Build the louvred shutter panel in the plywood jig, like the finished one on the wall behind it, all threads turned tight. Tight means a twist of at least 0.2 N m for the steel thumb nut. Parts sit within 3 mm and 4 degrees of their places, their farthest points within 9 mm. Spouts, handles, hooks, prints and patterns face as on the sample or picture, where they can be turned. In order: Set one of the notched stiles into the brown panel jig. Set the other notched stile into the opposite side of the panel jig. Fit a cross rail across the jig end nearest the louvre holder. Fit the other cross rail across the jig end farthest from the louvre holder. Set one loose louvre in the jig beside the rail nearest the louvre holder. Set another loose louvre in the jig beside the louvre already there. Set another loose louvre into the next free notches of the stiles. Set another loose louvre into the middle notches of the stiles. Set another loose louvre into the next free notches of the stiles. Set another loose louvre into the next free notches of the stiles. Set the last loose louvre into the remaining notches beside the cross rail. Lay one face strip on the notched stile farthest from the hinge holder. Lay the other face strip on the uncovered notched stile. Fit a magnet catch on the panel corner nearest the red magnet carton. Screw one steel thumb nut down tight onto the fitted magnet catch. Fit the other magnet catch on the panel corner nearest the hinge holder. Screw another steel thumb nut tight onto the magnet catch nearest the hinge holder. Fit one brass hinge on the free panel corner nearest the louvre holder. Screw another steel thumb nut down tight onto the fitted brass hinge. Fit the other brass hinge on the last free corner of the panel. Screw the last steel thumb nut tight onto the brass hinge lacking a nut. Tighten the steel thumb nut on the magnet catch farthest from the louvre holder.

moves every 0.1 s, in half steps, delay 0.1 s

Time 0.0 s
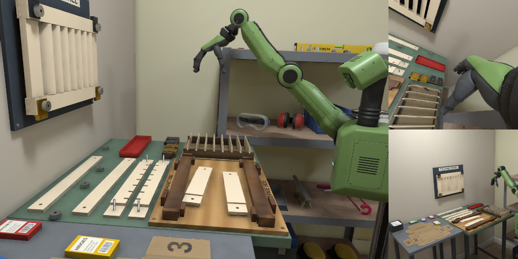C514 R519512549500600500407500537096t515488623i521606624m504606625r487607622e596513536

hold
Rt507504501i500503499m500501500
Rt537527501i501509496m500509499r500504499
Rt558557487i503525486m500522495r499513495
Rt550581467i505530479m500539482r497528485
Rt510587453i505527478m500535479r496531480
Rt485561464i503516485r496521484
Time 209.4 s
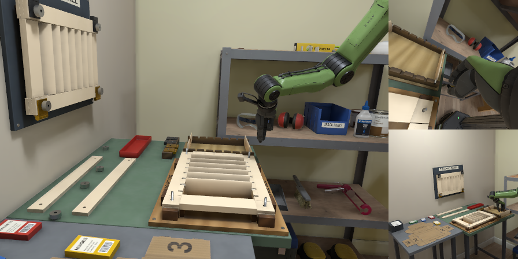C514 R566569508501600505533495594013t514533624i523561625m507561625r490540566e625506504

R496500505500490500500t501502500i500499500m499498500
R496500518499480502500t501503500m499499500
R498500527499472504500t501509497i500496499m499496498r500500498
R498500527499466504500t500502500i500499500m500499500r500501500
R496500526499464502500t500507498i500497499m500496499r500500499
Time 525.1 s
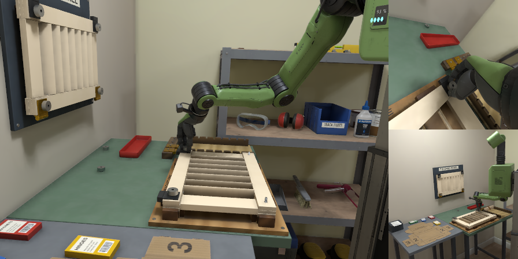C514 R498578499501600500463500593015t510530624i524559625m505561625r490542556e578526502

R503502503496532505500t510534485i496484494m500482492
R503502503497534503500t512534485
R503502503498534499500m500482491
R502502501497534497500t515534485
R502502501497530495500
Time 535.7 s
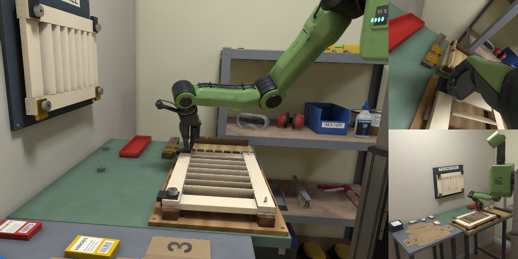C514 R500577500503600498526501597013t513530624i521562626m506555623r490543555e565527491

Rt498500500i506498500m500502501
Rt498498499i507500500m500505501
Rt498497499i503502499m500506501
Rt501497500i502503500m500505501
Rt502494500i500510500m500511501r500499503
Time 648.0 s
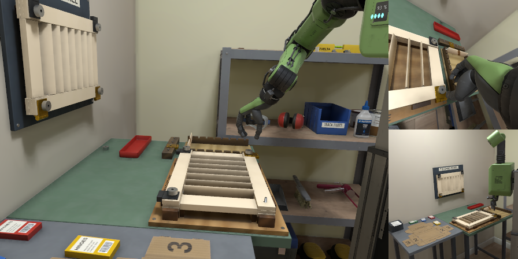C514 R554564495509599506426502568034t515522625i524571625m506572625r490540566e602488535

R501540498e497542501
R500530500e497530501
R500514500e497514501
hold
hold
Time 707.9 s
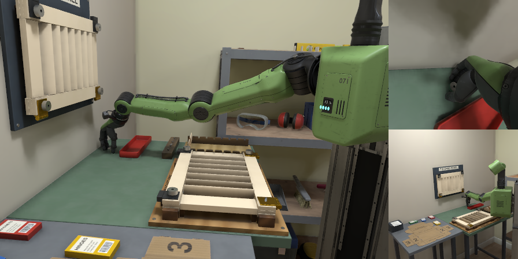C514 R421592534500600500431500573040t515517624i524570625m506574625r490540564e512542504

Rt500503500m500497500
Rt500506500i500502500r500500501
hold
Ri500503500m500498500
Rt500502500i500499500m500499500
Rt500506499i499496499m500498499r500500498
R503500503500502500500t501510498i499494499m500496499r500500497
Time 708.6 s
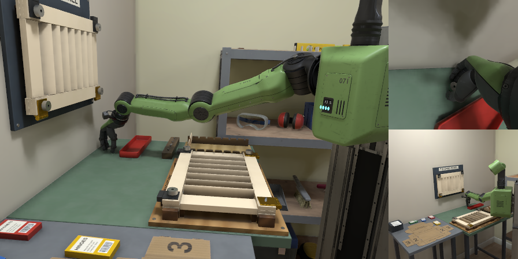C514 R421592534500600500431500573035t515521624i524571625m506571625r490540566e512542504

R504500506t501509498m500496499
R504500508500502500500t500496501i501504501m500502501r500500502
R503500505500502500500t499493502
Rm500503501
R502500501i500503501
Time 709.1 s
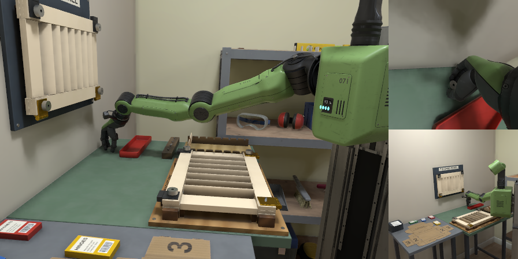C514 R422592535500600500432500574030t515525624i524569625m506571625r490540566e512542505

Ri500502500
Rt500498500
Rt500505500i500495500m500495500
Ri500495500
Ri500495500m500495500
Rt500504500i500494500m500495500
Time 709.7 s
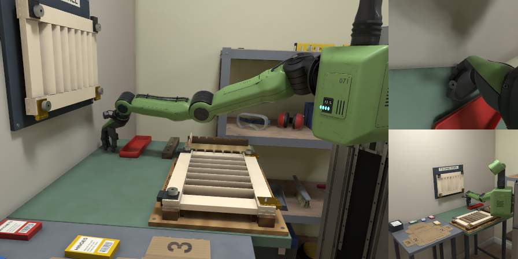C514 R422592535500600500433500574026t515526624i524568625m506567625r490540566e512542505

Rt500504500m500495500
Rt500505500i500494500m500495500
Rt500501500i500494500m500501500
Ri500494500m500501500
Rt500505499i499498499m500497499
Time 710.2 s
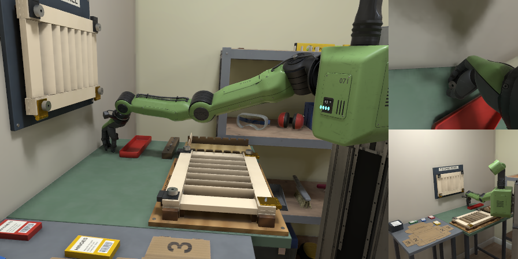C514 R422592535500600500433500574020t515528625i524561626m507564626r490540566e512542505

Rt501511497i499498498m500494498r500500498
Rt502515496i499496498m499493498r500500497
Ri499495498
Rr500500497
Rr500500497
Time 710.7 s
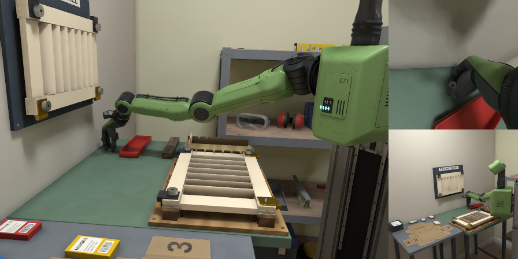C514 R422592535500600500433500574017t515529624i524560625m506563625r490540563e512542505

Rt501512497
Rr500500497
hold
R500496500
R501486498502502501500r500501497
R509468499502506501500
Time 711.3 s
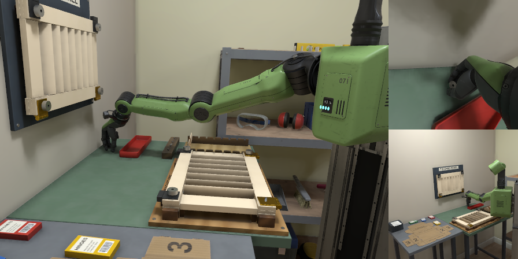C514 R422592535500600500433500574017t515529624i524560625m506563626r490541559e512542505

R526450498503514499500
R542440499503522497500t500512497r500501499
R553440498501526496500
R560440496503528497500
R565442494505528497500
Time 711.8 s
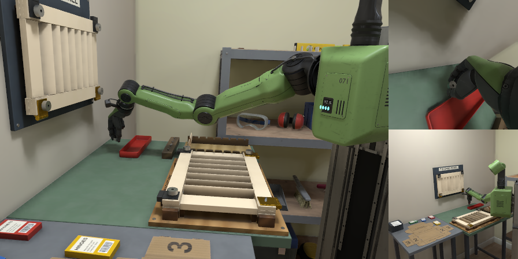C514 R430579535502600502444499583017t515529624i524560625m506563626r490542556e517546510

R563450495505524497500
R552466496505520497500
R534480498503514499500
hold
hold
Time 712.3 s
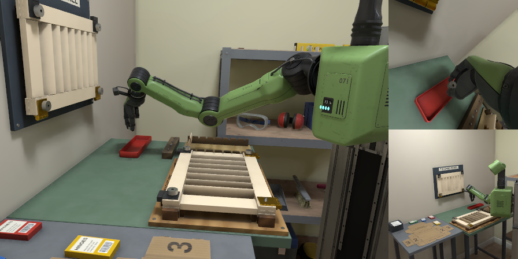C514 R444568533503600506462496592017t515529624i524560625m506563626r490542556e521548516

Rm500493497r500501500
hold
B498500503
B492500513
B485500527
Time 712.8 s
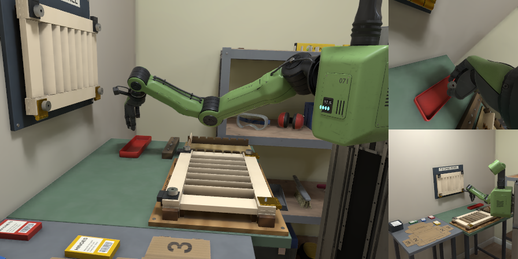C514 R444568533504600506462496592017t515529624i524560625m506563625r490543556e521548516

R503496497 B477499540
B470499550
R503498497 B465498558
B462498564
R501500498500498500500 B460498569
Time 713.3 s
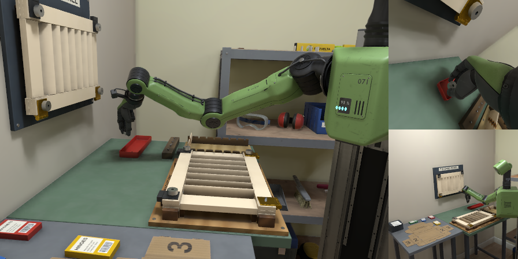C514 R444568509503600506447496585017t515529624i524560625m506563625r490543556e522548505

B459498571
B461498571
B464498566
B468498558
B474499547
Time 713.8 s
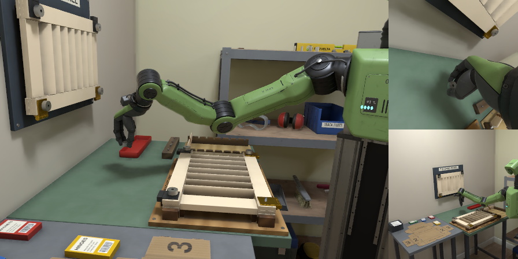C514 R452568472501600507426496567017t515529624i524560625m506563625r490543556e528549489

R497500501 B481499534
B489499520
R498500499 B496500510
R497500501500502500500 B500500512
B501500526
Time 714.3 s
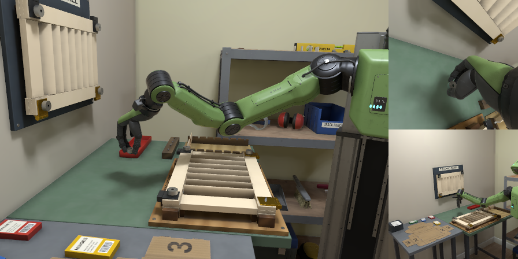C514 R458568459500600507419496559017t515529624i524560625m506563625r490543556e532548484

R501500496500500500500 B501500543
B500500556
B500500564
R503500499 B500500570
B500500572
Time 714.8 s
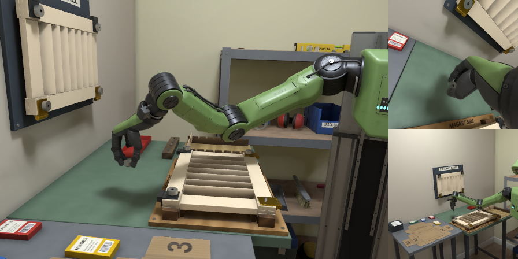C514 R462568427499600507411496546017t515529624i524560625m506563625r490543556e532548464

B500500571
B500500568
B500500560
B500500551
B501500538
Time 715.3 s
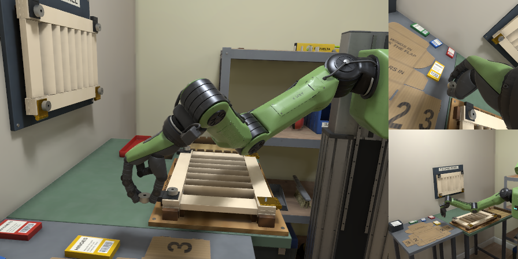C514 R481568380497600506402496521017t515529624i524560625m506563625r490543556e538549433

R499498502 B501500523
R497498501 B500500509
R497498503
hold
hold
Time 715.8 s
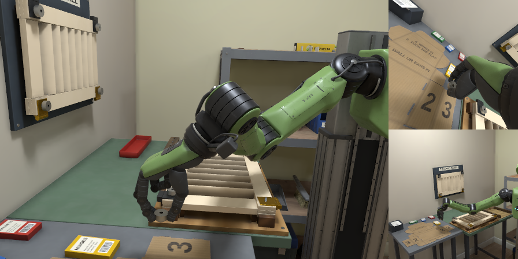C514 R489568367497600506401496514017t515529624i524560625m506563625r490543556e542548425

hold
hold
R499492502e500494500
R500482500e500484500
R502472501e500472500
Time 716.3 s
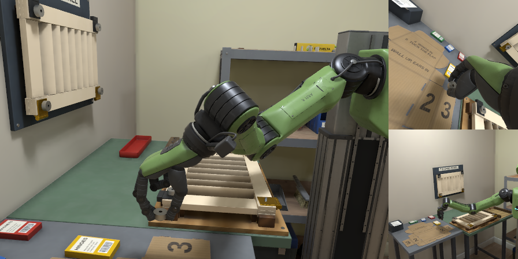C514 R488568367497600506401496514017t515529624i524560625m506563625r490543556e542548425

R502464501e500464500
R502456501e500460500
R500450500e498456499
R500452500e498456499
R500456500e500458500
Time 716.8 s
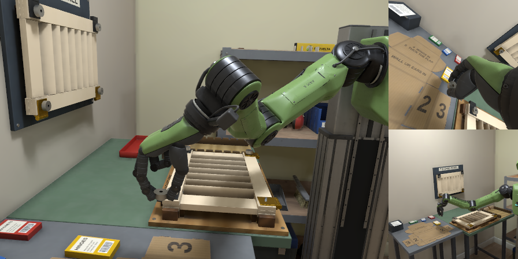C514 R489557367497600506401496514017t515529624i524560625m506563625r490543556e542538424

R500460500e500460500
R500462500t499512497m500492497e500460500
R500460500e500460500
R502462501e500462500
R502462501e500462500
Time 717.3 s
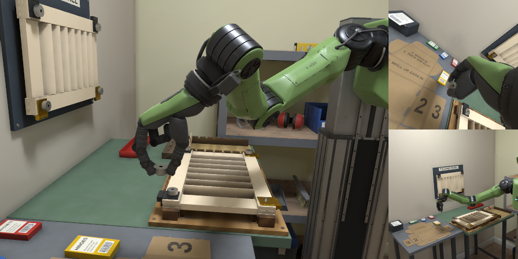C514 R488546367497600506401496514017t514529624i524560625m506563625r490543556e542527424

R500460500e500460500
R500456500e500458500
R500460500e500460500
R502460501e500460500
R502460501e500460500
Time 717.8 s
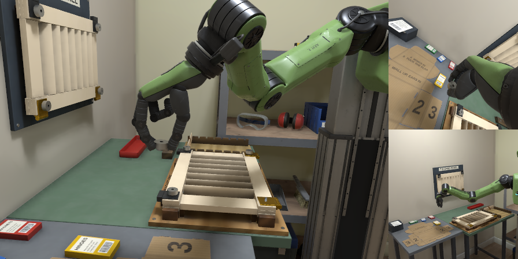C514 R488535367497600506401496514017t514529624i524560625m506563625r490543556e542516424

R500458500e500460500
R500460500e500460500
R500460500t501512497i499496499m500492496e500460500
R502462501e500460500
R502460501e500460500
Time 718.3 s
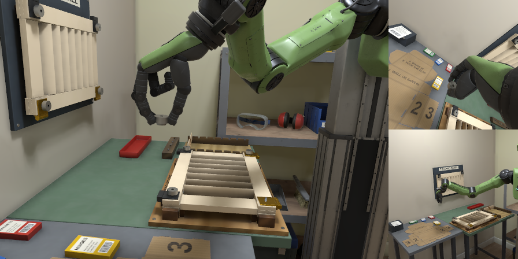C514 R488524367497600506401496514017t514529624i524560625m506562625r490543556e542505424

R500460500e500460500
R500466500e500462500
R500474500e501468503
R502486501e501482503
hold
